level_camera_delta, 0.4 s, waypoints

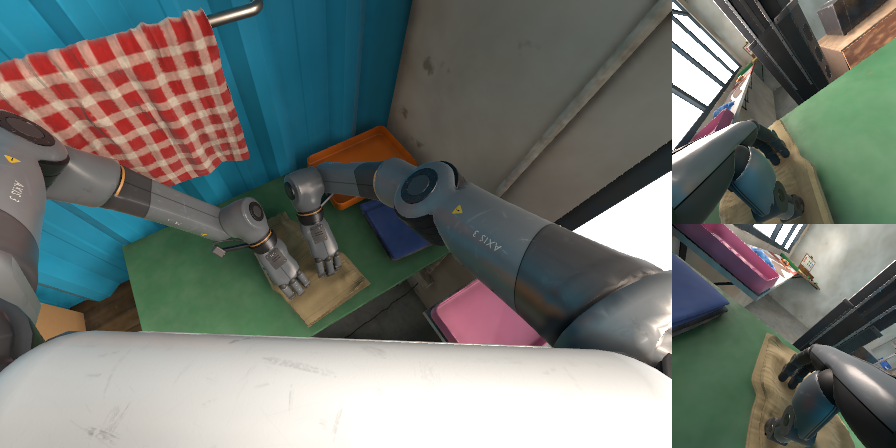R -26 722 283, -4 100 -5, 40 -3 -92, 52, tips 17 12 123, 27 81 125, 6 80 125, -16 80 121. L -129 722 215, 6 100 2, -66 3 75, 53, tips 17 -11 124, 27 -81 125, 6 -80 125, -16 -80 121. Base. Head 2 62. Camera 741, 0 88 47, 100 0 0

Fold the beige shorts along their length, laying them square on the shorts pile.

R501503499499500500479t500505500i500493500m500492500r500492500 L500503500500499500478t500494500i499507500m500508500r500508500 B500500500 E499499
